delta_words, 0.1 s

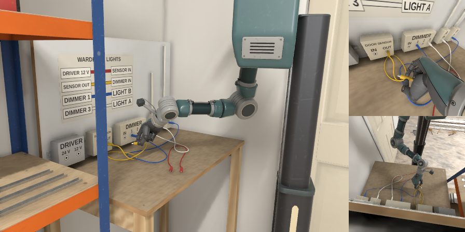R -141 377 1149, -43 89 -15, -25 5 97, 1, tips 18 34 106, 20 56 108, 7 45 63, -10 43 56, -22 42 51. Base. Camera 442, 0 21 98, 100 -2 0

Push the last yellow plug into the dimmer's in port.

R left 4 down 3 away 37 cw 16 close 1t501508496i501492496m500500500r500500500l500500500 B500500500
